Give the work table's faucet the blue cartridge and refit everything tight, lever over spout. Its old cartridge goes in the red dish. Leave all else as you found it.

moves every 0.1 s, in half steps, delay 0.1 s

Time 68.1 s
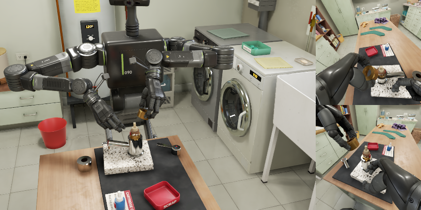C528 R461672543552584517530501405039t516523624i523577625m506576625r490540565l479539559e353637574 L487660535457587475450500587041t515482624i523426625m505426625r490457556l478458551e573625588

R534412465491508532500 L503590514481500533500e540596534
R537432464490508534500 L499592513481500533500e535604538
R540458463491510537500 L499592513483500532500e526606542
R540480463491510537500 L500582512484500525500e517594544
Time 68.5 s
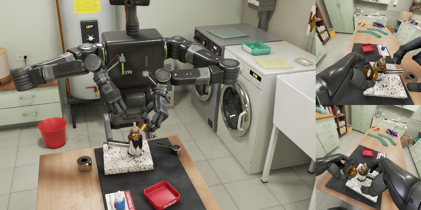C528 R467656535532594510525502403052t515513624i524580625m506580625r490540566l478539560e371628557 L486678537438570465450499587041t515482624i523426625m505426625r490457556l478458551e580646596

R541496462489508536500 L501566510490500515500e508568533
R537508464490508534500 L501546506e501540517
R528512470492508528500 L501532503e497522508
R521510478492506521500 L500522500e497514505
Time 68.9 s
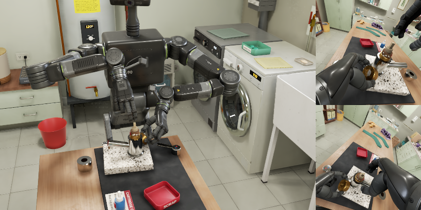C528 R474655528510599503519502402052t515513624i524580625m506580625r490540566l478539560e386623549 L486690539431562462451499587041t515482624i524426625m505426625r490457556l478458551e581655600

R512506489495502511500 L502520501e498510503
L501518503t497469491i498517496m501514496e497508501
Le498506499
Lt498469491m500514496
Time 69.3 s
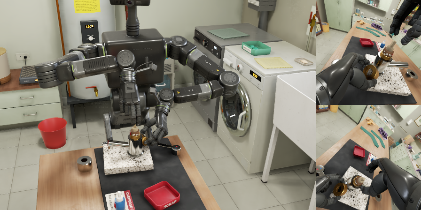C528 R476657524500600500516500401052t515513624i524580625m506580625r490540566l478539560e394621547 L486691538431561461451500587041t520482624i524426625m506427624r490457556l478458551e581656601

R499500502
R500512500
R500530500
R500548500
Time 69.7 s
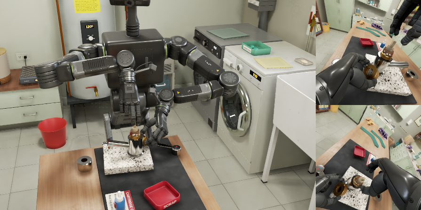C528 R476658524500600500516500401052t515513624i524580625m506580625r490540566l478539560e394622547 L486691538431561461451500587041t521482624i525426625m507427624r490457556l478458551e581656601

R500556500t500504500i500497500m500497500
R499550502t500506500i500495500m500495500
R499538502i500495500m500495500
R500518500t500504500i500495500m500495500
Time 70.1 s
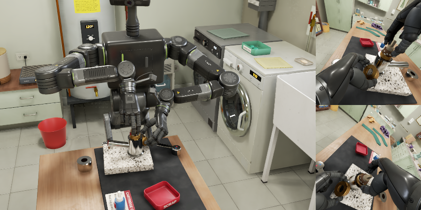C528 R476669524500600500516500401046t515516624i524577625m506577625r490540566l478539560e393627546 L486691538431561461451500587041t521482624i525425625m507427624r490457556l478458551e581657601

R500504500t500504500i500495500m500495500
Rt500504500i500495500m500495500
Rt500504500i500495500m500495500
Rt500504500i500495500m500495500
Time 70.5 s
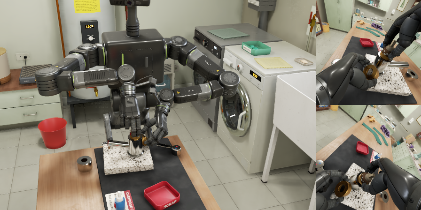C528 R476671524500600500516500401034t515522624i524571625m506571625r490540566l478539560e393629546 L486691538431561461451500587041t521482624i525425625m507427624r490457556l478458551e581657601

Rt500504500i500497500m499500500
Rt500507499i499496499m500496499
Rt502524492i498488496m500488495r500500497l501500498
R501498503t504538484i497480493m499480491
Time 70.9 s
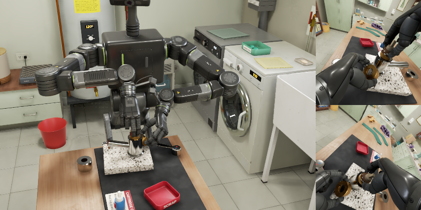C528 R476671524500600500516500401029t515525625i524568626m506569625r490540566l478539560e393629546 L486691538431561461451500587041t521482624i525425625m507427624r490457556l478458551e581657601

R501490503m499482492r500500497l501500497
R500480500t504538484i497478493m499481492r500500497
R500470500t505539482i497477492m500479491r500500497l501500497
R500462500t505542480i497476491r500500497
